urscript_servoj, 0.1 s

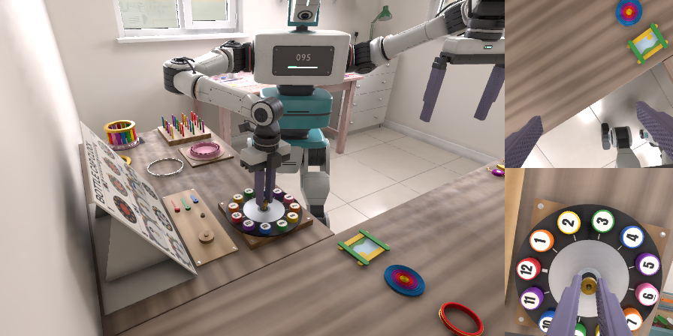R joints 88 30 -97 88 -92 82 -156, 503 -138 58, 0 0 -100, -56 83 0, 20. L joints 127 40 -113 73 -65 100 -146, 520 301 316, 0 0 -100, 9 -100 0, 128. Torso joints 308. Base. Camera 1171 -182 537, -87 1 -49, 1 100 1
servoj([1.5372, 0.5218, -1.6970, 1.5328, -1.5987, 1.4299, -2.7198]) # right
rq_move(214) # right
servoj([2.2081, 0.7012, -1.9743, 1.2660, -1.1277, 1.7450, -2.5480]) # left
rq_move(0) # left
set_torso([0.308])
set_base([0.000, 0.000, 0.0000])

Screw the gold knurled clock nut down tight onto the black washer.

servoj([1.5186, 0.5188, -1.7054, 1.5263, -1.6137, 1.4110, -2.7200]) # right
rq_move(232) # right
set_base([0.000, 0.000, -0.0001])
